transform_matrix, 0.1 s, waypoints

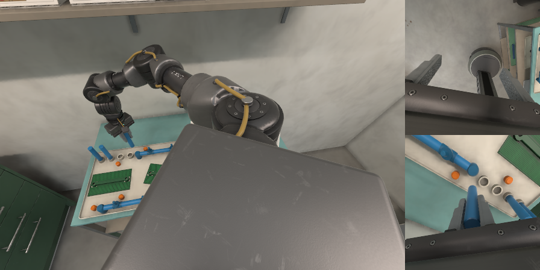R 591 -406 136, 0 0 -100, 25 97 0, 21. L 529 331 391, 0 0 -100, 0 -100 0, 110. Base. Head -70 51. Camera 76 -72 761, 22 -59 -78, -94 -34 0
right matrix: -0.968 0.253 0.004 0.591 0.253 0.968 -0.003 -0.406 -0.005 -0.002 -1.000 0.136; gripper: 0.021
left matrix: 1.000 0.000 -0.001 0.529 0.000 -1.000 -0.001 0.331 -0.001 0.001 -1.000 0.391; gripper: 0.110
base: 0.000 0.000 0.000
head: -1.221 0.888

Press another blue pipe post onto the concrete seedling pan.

right matrix: -0.968 0.251 -0.002 0.536 0.251 0.968 -0.001 -0.458 0.001 -0.001 -1.000 0.134; gripper: 0.000
left matrix: 1.000 0.000 -0.001 0.530 0.000 -1.000 -0.001 0.332 -0.001 0.001 -1.000 0.391
base: 0.000 0.000 -0.001
head: -1.206 0.887
